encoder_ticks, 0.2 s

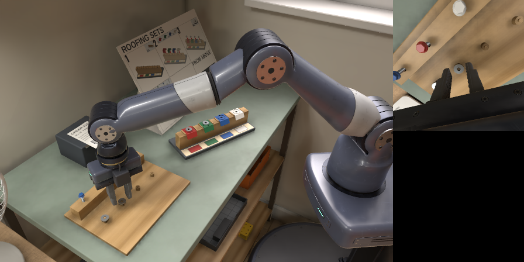R joints -4 62 43 0 75 66, 683 50 41, 0 0 -100, -88 -48 0, 28. Torso joints 455. Base. Camera 554 616 672, -8 -79 -61, -100 9 1
1997,2759,2539,2050,2896,2797,28,455,0,0,2048

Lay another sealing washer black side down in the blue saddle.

1997,2763,2542,2050,2888,2797,28,455,0,0,2048
